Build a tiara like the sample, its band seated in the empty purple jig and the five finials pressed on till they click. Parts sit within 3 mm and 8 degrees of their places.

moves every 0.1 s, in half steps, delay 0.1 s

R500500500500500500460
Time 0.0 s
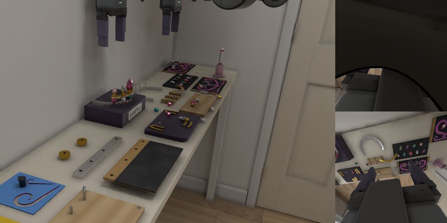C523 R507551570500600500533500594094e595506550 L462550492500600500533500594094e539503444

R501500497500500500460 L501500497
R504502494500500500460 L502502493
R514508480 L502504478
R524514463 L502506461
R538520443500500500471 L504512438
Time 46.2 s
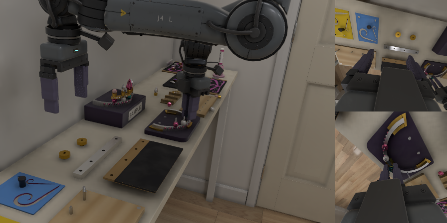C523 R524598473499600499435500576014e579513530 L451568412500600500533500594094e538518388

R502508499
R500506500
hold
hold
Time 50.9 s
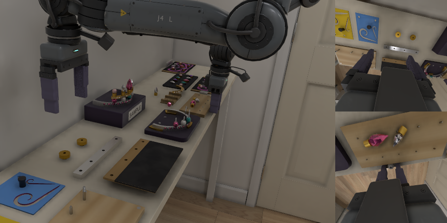C523 R550607514500600500533500594026e618501540 L451568412500600500533500594094e538518388

hold
hold
hold
hold
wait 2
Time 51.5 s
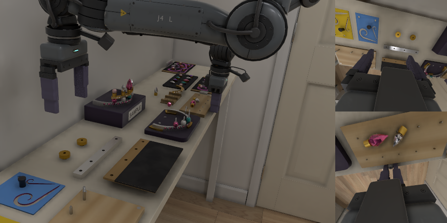C523 R550607514500600500533500594015e618501540 L451568412500600500533500594094e538518388

hold
R500496500
R500490500
R500476500
R499462498500498500500
R491448488500490500500
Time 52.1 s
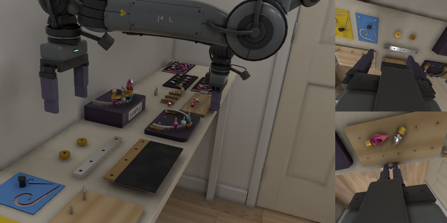C523 R550604514500600500533500594015e619501540 L451568412500600500533500594094e538518388

R480438475500480500500
R466438455499466498500e476522481
R454444434499452498500e455542461
R440456420500438500500
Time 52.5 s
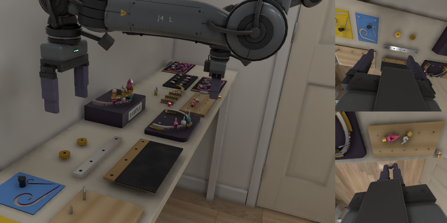C523 R546592508500600500518500598015e618502538 L451568412500600500533500594094e538517388

R435472411502432499500
R435494413502434499500
R443514421500442500500
R461528446499458498500
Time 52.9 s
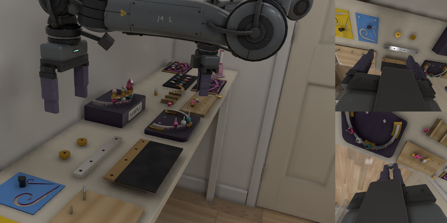C523 R533585490500600501470499595015e602512526 L451568412500600500533500594094e538518388

R477530468500474500500
R490522485498488501500
R499514496
hold
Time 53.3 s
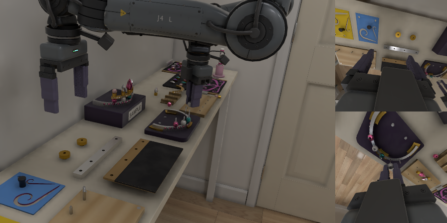C523 R527591481500600501449499586015e590513529 L451568412500600500533500594094e538518388

R501502502500500500500
hold
hold
hold
R500502500
